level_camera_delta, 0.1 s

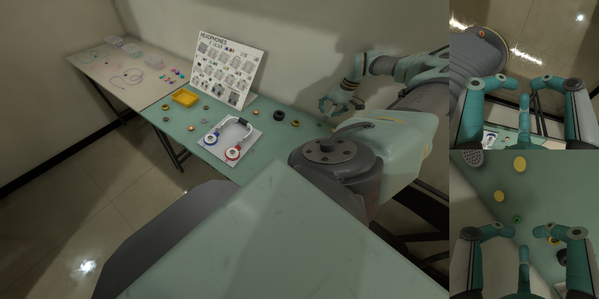R 488 501 543, -1 100 0, -99 -1 10, 32, tips 0 -24 133, 21 12 133, -21 12 133. L -470 384 -95, 0 100 0, -96 0 -28, 22, tips 0 19 133, 17 -10 132, -17 -9 133. Base. Head -41 55. Camera 584, 0 82 57, 100 0 0

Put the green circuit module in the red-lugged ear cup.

R510501503500502499499t500500500i500500500m500501500 L500500500500500500501t500499500i500500500m500500500 E501500
